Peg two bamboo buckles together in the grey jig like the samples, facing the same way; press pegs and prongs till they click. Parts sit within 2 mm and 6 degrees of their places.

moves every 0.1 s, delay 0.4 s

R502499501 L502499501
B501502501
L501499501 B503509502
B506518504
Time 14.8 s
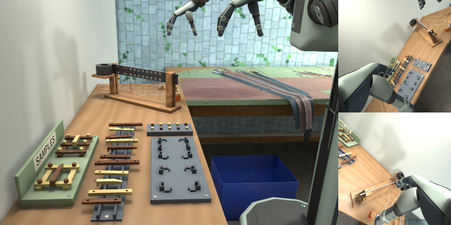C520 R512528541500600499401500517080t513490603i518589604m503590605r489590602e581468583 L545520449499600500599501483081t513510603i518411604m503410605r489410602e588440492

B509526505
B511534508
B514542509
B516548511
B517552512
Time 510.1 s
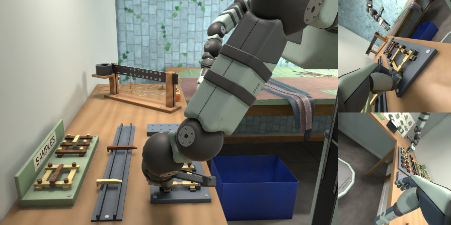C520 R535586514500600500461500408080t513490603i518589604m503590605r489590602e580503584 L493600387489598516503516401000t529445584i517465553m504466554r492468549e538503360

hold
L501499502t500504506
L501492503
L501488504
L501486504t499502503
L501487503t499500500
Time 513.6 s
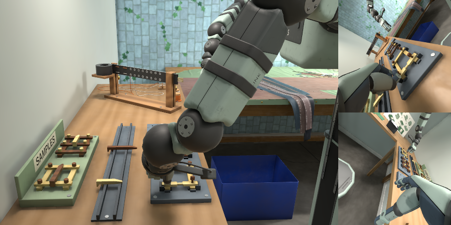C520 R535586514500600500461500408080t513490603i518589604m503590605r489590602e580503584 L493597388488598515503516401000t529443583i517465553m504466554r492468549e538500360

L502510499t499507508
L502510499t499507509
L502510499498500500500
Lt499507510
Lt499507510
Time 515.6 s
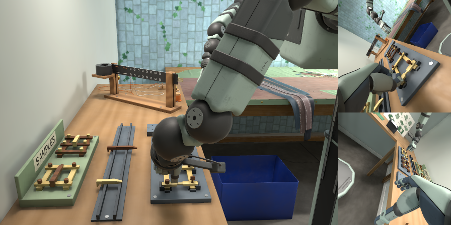C520 R535586514500600500461500408080t513490603i518589604m503590605r489590602e580503585 L499594389488598515503515401000t529450591i517465553m504466554r492468549e539494360

L504502500
L502503500
L501503500
L500503499
L500503498
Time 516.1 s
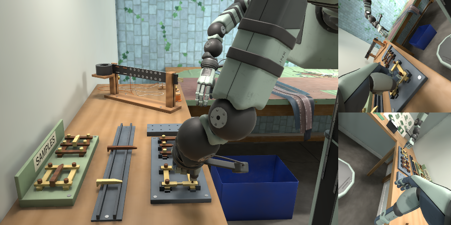C520 R535586514500600500461500408080t513490603i518589604m503590605r489590602e580503584 L507594389488598515502515401000t529446586i517465553m504466554r492468549e541490359

L500503498
L501504498
L501506498
L501506499t500502502
L501507499t500503503
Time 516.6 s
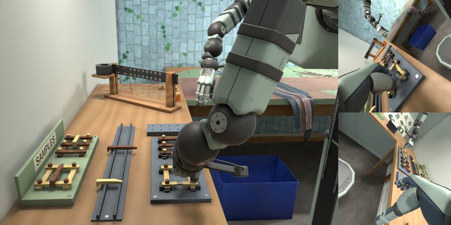C520 R535586514500600500461500408080t513490603i518589604m503590605r489590602e580503584 L507596389488598515502515401000t529444585i517465553m504466554r492468549e540492359

L502508499t500504504
L502509499t500504506
L501509499
L501510498t499505508
L502510499t499506509
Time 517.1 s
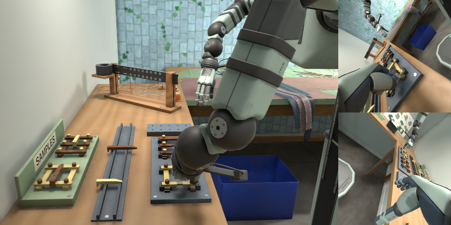C520 R535586514500600500461500408080t513490603i518589604m503590605r489590602e580503584 L507597388488598516502516401000t529442581i517464553m504466554r492468549e540494358

L502510499t499507510
Lt499508511
Lt499509512
Lt499510513i500500499
Lt499511514
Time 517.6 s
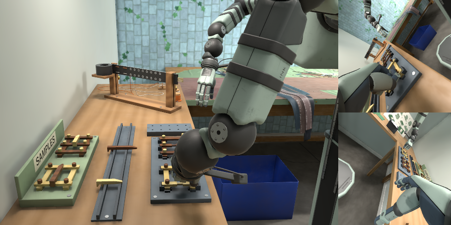C520 R535586514500600500461500408080t513490603i518589604m503590605r489590602e580503584 L507598388488598517502517401000t529441579i517464553m504466554r492468549e540496358

Lt499512515
L502511500t499513516
L502512499t499514516
Lt499515517
L502513500t499516518
Lt499517519
Lt499518519i499500499
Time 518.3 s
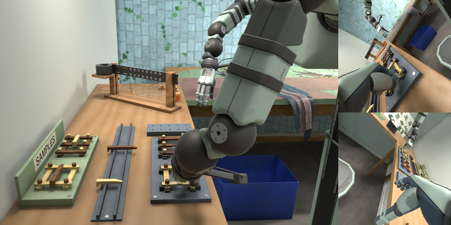C520 R535586514500600500461500408080t513490603i518589604m503590605r489590602e580503584 L507598388489598517501518402000t529442580i518464553m504466554r492468549e540496358

L502513500
hold
L502512500t498519519
L502505501
L502497503t498520519
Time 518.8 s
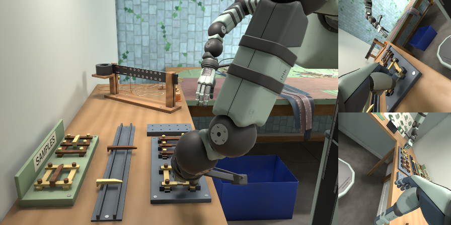C520 R535586514500600500461500408080t513490603i518589604m503590605r489590602e579503584 L507598388489598518501518402000t529441581i517463553m504466554r492468549e540496358

L502494503t498521517
L502494503t498521514
L502494501t499517510
L502495500t499514507i500501500
L502496500t500505502i500501501
L501495500t502488492
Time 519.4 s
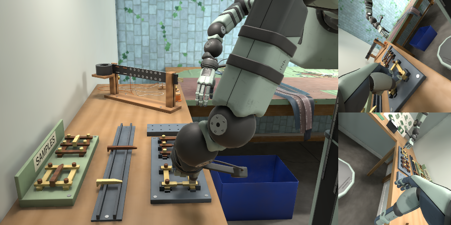C520 R535586514500600500461500408080t513490603i518589604m503590605r489590602e580503584 L507595389489598517502517401000t528448591i517463552m504466554r492468549e541492358

Lt502484489
L502499501t501486489i501500501
hold
Lt500496495
Lt500498498
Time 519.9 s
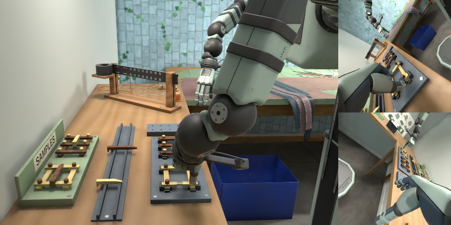C520 R535586514500600500461500408080t513490603i518589604m503590605r489590602e580503585 L507592389488598515502515401000t528460598i517465552m504466554r492468549e541488359

Lt500498498
Lt500499499
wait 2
L500500500
L500502499
L500504498500499500500
L500505498
L500504498
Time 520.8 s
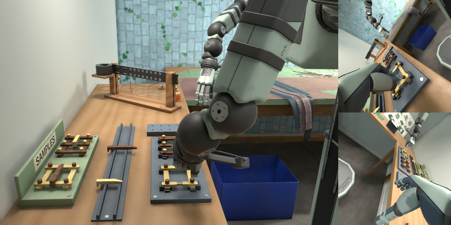C520 R535586514500600500461500408080t513490603i518589604m503590605r489590602e580503584 L508592389488598515502515401000t529446586i518465553m504466554r492468549e541488359

L500503499
L501503500
L501503500
L501502500
L502502501
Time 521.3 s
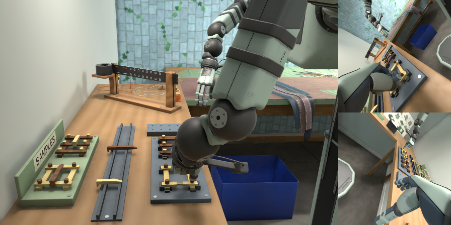C520 R535586514500600500461500408080t513490603i518589604m503590605r489590602e580503584 L507594388488598515503515401000t529446586i518465553m504466554r492468549e541490359

L502503501
L502503500
L501503499
L501504499
L501505499
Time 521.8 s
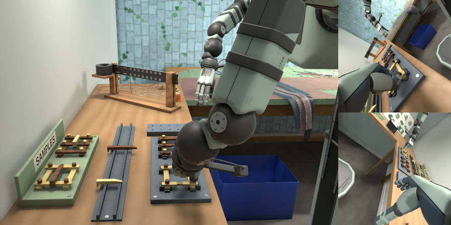C520 R535586514500600500461500408080t513490603i518589604m503590605r489590602e580503584 L507596389488598515503515401000t529446586i518465553m504466554r492468549e540492359

L501506499
L501507499t500502503
L501508499
L501509500
L502510500
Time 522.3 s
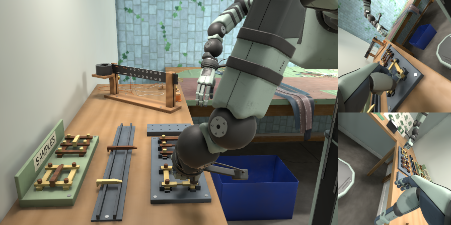C520 R535586514500600500461500408080t513490603i518589604m503590605r489590602e580503584 L507597388488598515503516401000t529443583i518464553m504466554r492468549e540493358

Lt499504506
L502507499t499506508
Lt499507509
Lt499508510
Lt499508511
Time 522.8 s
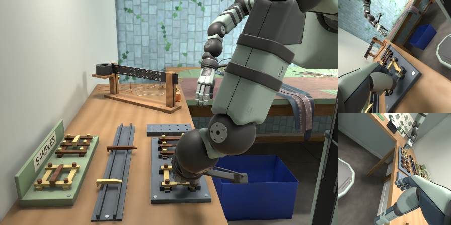C520 R535586514500600500461500408080t513490603i518589604m503590605r489590602e580503584 L507599388488598516503516401000t529442580i518464553m504466554r492468549e540496358

Lt499509511
Lt499510512
L501507499
L501501500
L501494501t499511513
L501491501t499512512
L501490501
L502492503
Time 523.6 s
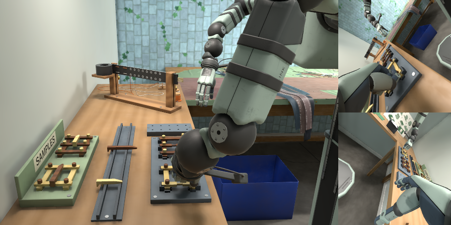C520 R535586514500600500461500408080t513490603i518589604m503590605r489590602e580503584 L507598388489598516502517401000t529442581i518464553m504466554r492468549e540496358

L501495507t500499499
L501498515t501493493
L501499524t501492492
L500499529
L500499529t500497497
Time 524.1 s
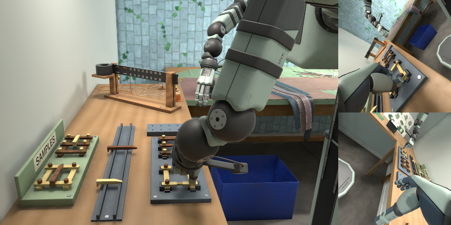C520 R535586514500600500461500408080t513490603i518589604m503590605r489590602e580503585 L507594389488598515503515401000t528454594i518464553m504466554r492468549e540490359

L501500524t500498498
L501501518
L501500511
L501500505
L500501502
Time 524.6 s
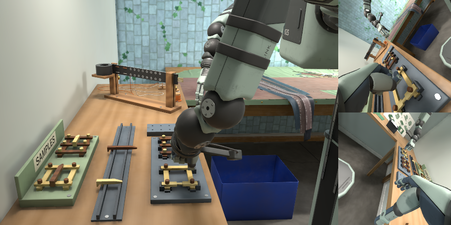C520 R535586514500600500461500408080t513490603i518589604m503590605r489590602e580503584 L507594401488598515503515401000t529446587i518464553m504466554r492468549e537488364

L500503500
L500503499
L500503498
L500503498
L500503498
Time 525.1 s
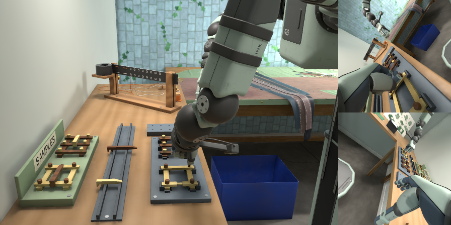C520 R535586514500600500461500408080t513490603i518589604m503590605r489590602e580503584 L507594407488598515503515401000t529446586i518464553m504466554r492468549e535489367

L500504498
L501505498
L501506499
L502507499t500502503
L502508499
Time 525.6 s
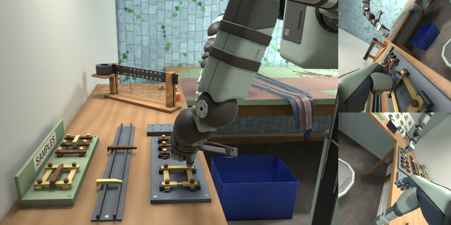C520 R535586514500600500461500408080t513490603i518589604m503590605r489590602e580503584 L506596406488598515503515401000t529444584i518464553m504466554r492468549e534490367

L503509499t500503504
L502509499
L502508499t500504505
Lt500504506
Lt500505507
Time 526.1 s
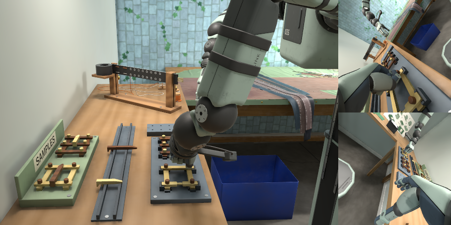C520 R535586514500600500461500408080t513490603i518589604m503590605r489590602e580503584 L506597406488598516503516401000t529443582i518464553m504466554r492468549e534492366

L502508499t500505508
Lt500506509
Lt500507510
Lt500508510
L502506499t500509511
L502500500t500509512
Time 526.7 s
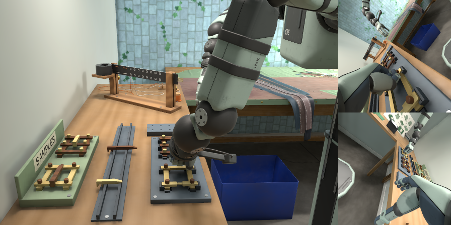C520 R535586514500600500461500408080t513490603i518589604m503590605r489590602e580503584 L506599406488598516503517401000t529442580i518464553m504466554r492468549e534494366

L502494501t500510512
L502491501t500510511
L502490501t500509508
L502493503t500505504
L501496507t500498498
L501497516t500494494
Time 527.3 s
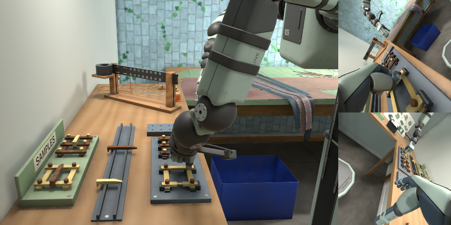C520 R535586514500600500461500408080t513490603i518589604m503590605r489590602e580503584 L506596407489598516503516401000t529447589i518464554m504466554r492468549e534492367

L500498526t500494494e494499510
L501499531t500496495
L501500531t500497496
L501500527t500498498
L501501520t500499498
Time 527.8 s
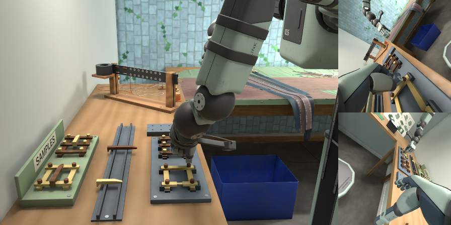C520 R535586514500600500461500408080t513490603i518589604m503590605r489590602e580503585 L506594411488598515503515401000t529449590i518464553m504466554r492468549e534488369

L501501512t500499499
L501501505
L501501501
L501502500
L500503500
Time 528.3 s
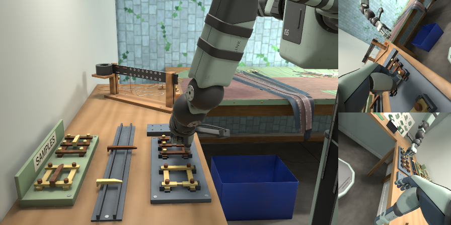C520 R535586514500600500461500408080t513490603i518589604m503590605r489590602e580503585 L506594425488598515503515401000t529446586i518464553m504466554r492468549e530488376

L499503500
L499503500
L500503499
L500504499
L501506498
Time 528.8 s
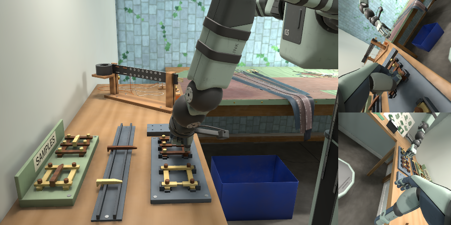C520 R535586514500600500461500408080t513490603i518589604m503590605r489590602e580503585 L506595426488598515503515401000t529446586i518464553m504466554r492468549e529489377

L501507498
L501507498
L502508499
L503508499t501503504
L503509499
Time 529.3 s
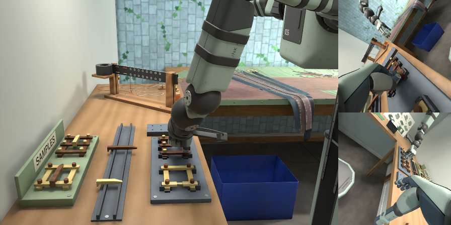C520 R535586514500600500461500408080t513490603i518589604m503590605r489590602e580503584 L505597426488598515503516401000t528443583i518464553m504466554r492468549e529491377

L502510499
Lt500504506
L502508498t500505507
hold
Lt500506508
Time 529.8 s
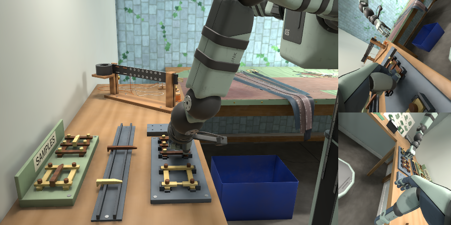C520 R535586514500600500461500408080t513490603i518589604m503590605r489590602e580503584 L505598426488598516503516401000t529442581i518464553m504466554r492468549e529493376

Lt500507509
Lt500508510
L502506499
L502500500498500500500t500509511
L502494501t499510512
L501491501t500511511
L501490501t500509508
L501492503
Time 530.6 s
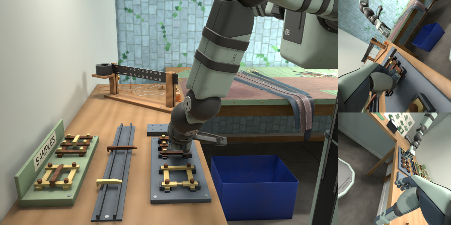C520 R535586514500600500461500408080t513490603i518589604m503590605r489590602e580503584 L505598426489598516503517401000t529442581i518464553m504466554r492468549e529493376

L502496507t500497498
L501498514t500493493
L500499521t500492492
L500499522
L501500519
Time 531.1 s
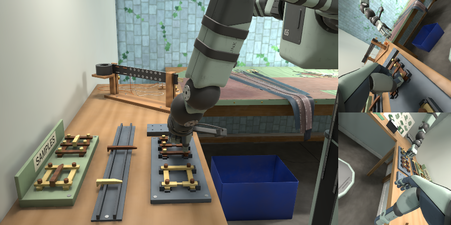C520 R535586514500600500461500408080t513490603i518589604m503590605r489590602e580503585 L505594427489598515503515401000t529453594i518464553m504466554r492468549e529489377

L501500512
L501501505
L501502501
L501503500
L500503499
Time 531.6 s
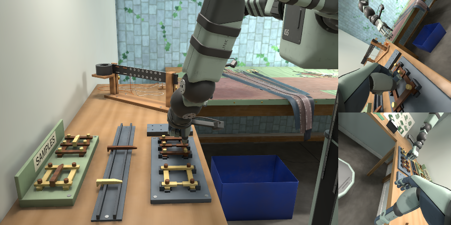C520 R535586514500600500461500408080t513490603i518589604m503590605r489590602e580503585 L505594437489598515503515401000t529446586i518464553m504466554r492468549e527489383

L500503498
L500502497
L501503497
L501504497
L501506497
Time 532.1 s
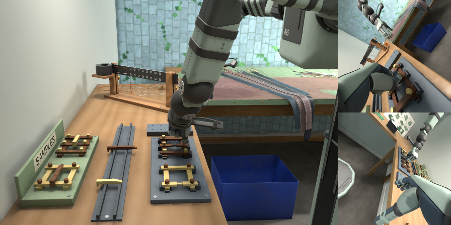C520 R535586514500600500461500408080t513490603i518589604m503590605r489590602e580503585 L505595438489598515503515401000t529446586i518464553m504466554r492468549e526490384

L501507498
L501507499t500502503
L501507499
L502508499
L502509499t500504505
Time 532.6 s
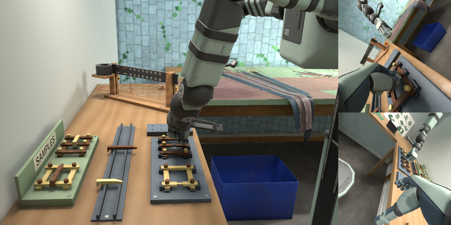C520 R535586514500600500461500408080t513490603i518589604m503590605r489590602e580503584 L505597437489598515503515401000t529443583i518464553m504466554r492468549e526491384

L502509499
L502508499t500504507
Lt500506508
Lt500507509
hold
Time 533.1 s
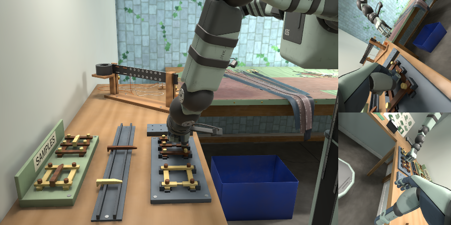C520 R535586514500600500461500408080t513490603i518589604m503590605r489590602e580503584 L505598437489598516503516401000t529443581i518464553m504466554r492468549e526493383

Lt500507510
Lt500508510
L502507499t500508511
L502501500t500509511
L502494501t500510512
L501491501t500510510
L501490502
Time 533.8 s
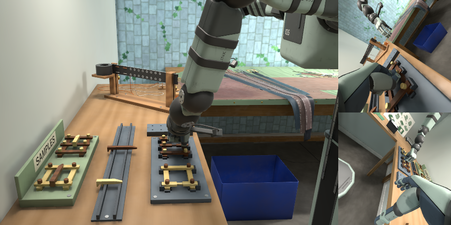C520 R535586514500600500461500408080t513490603i518589604m503590605r489590602e580503584 L505598437489598516503517401000t529442581i518464553m504466554r492468549e526494383

L502493503t500505504
L502496507t500497497
L500499514t500494494e498502505
L500499520t500494494e496505510
L501499520t500496495
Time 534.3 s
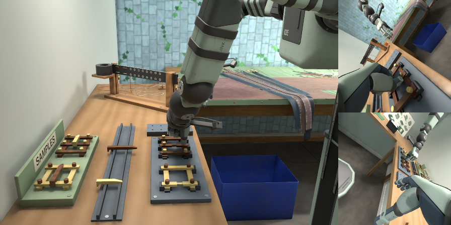C520 R535586514500600500461500408080t513490603i518589604m503590605r489590602e580503585 L505595438489598515503515401000t529452593i518464553m504466554r492468549e526490384

L501499517t500498498
L501500511t500498498
L501500505t500499499
L501501501
L501503500
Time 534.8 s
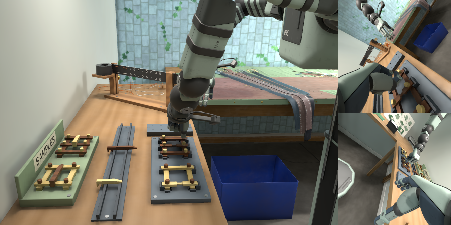C520 R535586514500600500461500408080t513490603i518589604m503590605r489590602e580503585 L505594446489598515503515401000t529446587i518464553m504466554r492468549e525490388

L500503499
L500503499
L500503499
L500503499
L501504498
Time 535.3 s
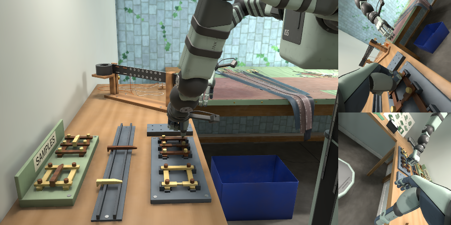C520 R535586514500600500461500408080t513490603i518589604m503590605r489590602e580503585 L505595449489598515503515401000t529446586i518464553m504466554r492468549e524491390

L501505498
L501506498
L501507498
L502508498t501502503
L503509498
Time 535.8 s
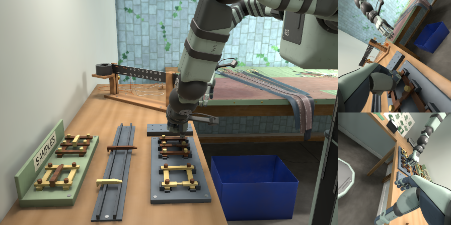C520 R535586514500600500461500408080t513490603i518589604m503590605r489590602e580503585 L504596449489598515503515401000t529444584i518464553m504466554r492468549e524492390

L503509498t501503505
L503510498
L501508498
Lt500505507
Lt500506508
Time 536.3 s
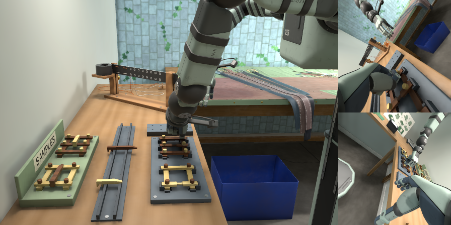C520 R535586514500600500461500408080t513490603i518589604m503590605r489590602e580503584 L504598448489598516503516401000t529443582i518464553m504466554r492468549e524494390

Lt500507509
hold
Lt500508510
L502507498t500509511
L502504498t499509511
L502500498t499510511
L501493497t499511511
L501485497
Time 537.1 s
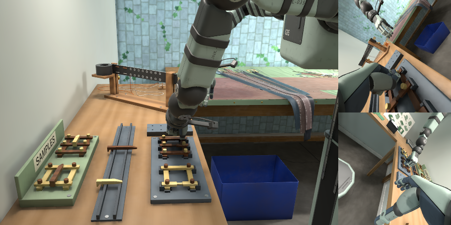C520 R535586514500600500461500408080t513490603i518589604m503590605r489590602e580503584 L504599448489598516503517401000t529442581i518464553m504466554r492468549e524495390

L502480498t500508507
L502479498t501497497
L501485499t501493493
L501491499t500493492
hold
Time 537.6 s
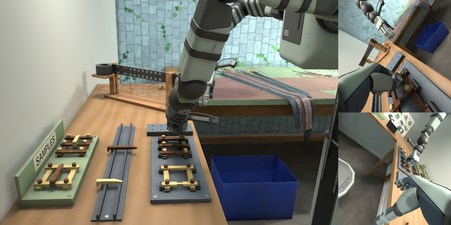C520 R535586515500600500461500408080t513490603i518589604m503590605r489590602e580503585 L504595448489598515503515401000t528451592i518464553m504466554r492468549e524491390

Lt500498498
hold
hold
L501499500
Lt500504505i500505510m500500501
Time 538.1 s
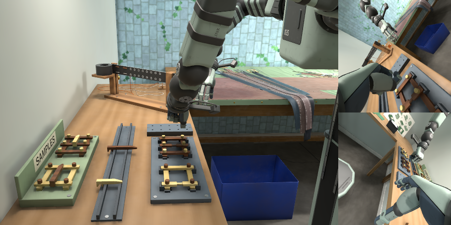C520 R535586514500600500461500408080t513490603i518589604m503590605r489590602e580503585 L504588448488598515503515401000t529446586i518464553m504466554r492468549e526485389

Lt497522516i500500534m501500503r500500501
Lt490546520i499475550m501499506r500499503
Lt486554512i496449542m501499506r500499504
Lt488542501i495447519r500499504
Lt491524496m500498504r500499504
Li498487497m500498502
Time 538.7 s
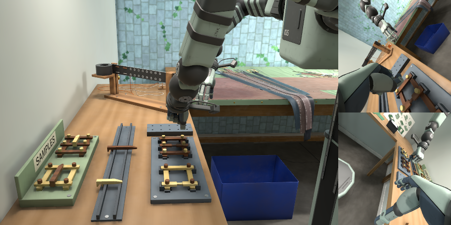C520 R535586514500600500461500408080t513490603i518589604m503590605r489590602e580503585 L504588448489598515503515401000t530461598i519470572m505466556r492468550e526485389

hold
Li500497499
hold
hold
hold
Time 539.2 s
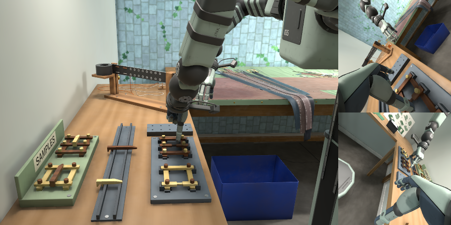C520 R535586514500600500461500408080t513490603i518589604m503590605r489590602e580503585 L504588448489598515503515401058t513509603i513413605m505464562r492467555e526485389

Lt500494501i500502500
L497500498t500490501i500505501
L491500497499500501500t500488501i500508501
L478500494497500502500t500488500i500509501
L464500491496500503500t500489500i500510500
L455501489495499503500t500489500i500511500
L451501489495499503500t500489500i500511500
L451502488494499504500t500489500i500511500
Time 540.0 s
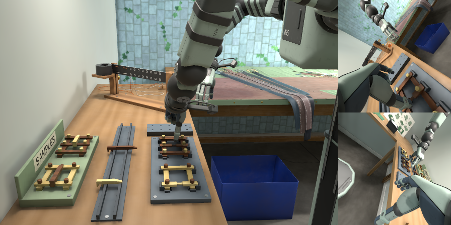C520 R535586514500600500461500408080t513490603i518589604m503590605r489590602e580503585 L502589448488598514503515401049t513501604i513416605m505463562r492467556e526485390

L455504489494499504500i500511500
L463506491496499503500t500499500i500505500
L472507493497500503500t500498500i500504500
L484506495t500499500
L493504497t500497500i500503500m500500498r500499498
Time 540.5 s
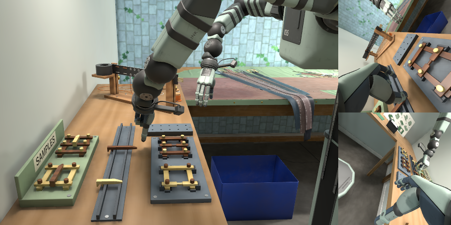C520 R535586514500600500461500408080t513490603i518589604m503590605r489590602e580503585 L479589442483598505503505400024t513484604i513433605m505463562r492467556e524490394

Lt500499500m500500501r500499500
L501500499t500497499i500503499m499500500r500500499
Lt500501500i500501500m500500501r500500501
Lt500501500
Li500499501
